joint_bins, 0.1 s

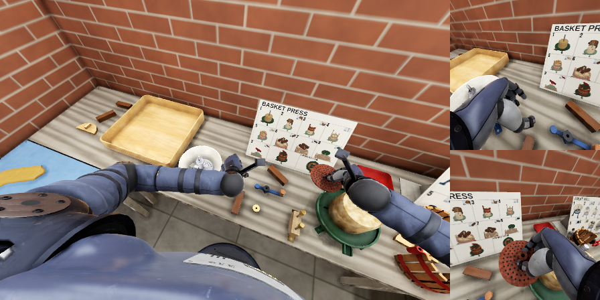R joints 36 62 -65 126 14 -75 120, 488 -256 999, 29 30 -91, 72 -70 0, 7, tips 16 32 124, 15 62 125, 7 45 63, -10 43 56, -22 41 51. L joints 34 28 -78 113 -7 -89 128, 464 49 929, 32 -36 -88, -76 -65 -1, 27, tips 15 -18 124, 15 -76 125, 6 -44 74, -10 -40 66, -21 -39 59. Torso joints 843. Base. Head 17 55. Camera 120 21 1543, 55 17 -82, 29 -96 0

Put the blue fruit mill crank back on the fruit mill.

128 128 128 128 128 128 128 0 128 128 128 128 128 128 128 128 128 128 128 128 128 128 128 127 114 126 113 124 129 130 71 128 128 128 128 128 128 128 128 128 128 128 128 128 128 128 128 128 128 128 128 128
